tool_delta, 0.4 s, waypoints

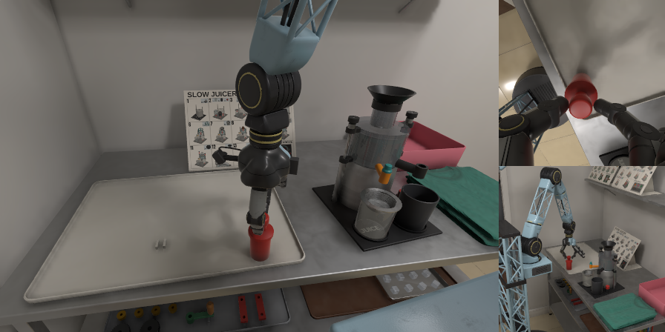R 32 374 418, 0 100 -1, 24 1 97, 36, tips 0 -31 176, 30 125 157, 0 28 178, -30 122 159. Camera 500, 1 51 86, 100 -1 0

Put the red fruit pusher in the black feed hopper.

R500500500500500500477t500515496i500493506m500477493r500494505
